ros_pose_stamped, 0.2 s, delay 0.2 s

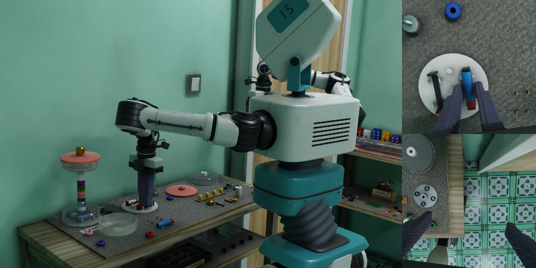R 490 -260 246, 0 0 -100, 0 -100 0, 128. L 468 311 42, 0 0 -100, -97 -24 0, 23. Base. Camera -855 1059 621, 78 -58 -21, -59 -81 3
right_pose: {position: {x: 0.4905, y: -0.2599, z: 0.2464}, orientation: {x: -1.000, y: 0.000, z: 0.000, w: 0.001}}
right_gripper: {position: 0.1280}
left_pose: {position: {x: 0.4685, y: 0.3106, z: 0.0415}, orientation: {x: -0.787, y: 0.617, z: -0.001, w: 0.001}}
left_gripper: {position: 0.0235}
base: {forward: 0.0000, left: 0.0000, turn_left: 0.000}

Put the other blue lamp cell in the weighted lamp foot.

right_pose: {position: {x: 0.4904, y: -0.2598, z: 0.2465}, orientation: {x: -1.000, y: 0.000, z: -0.001, w: 0.001}}
left_pose: {position: {x: 0.4412, y: 0.3130, z: 0.0830}, orientation: {x: -0.781, y: 0.625, z: -0.002, w: -0.002}}
base: {forward: -0.0002, left: 0.0000, turn_left: 0.000}
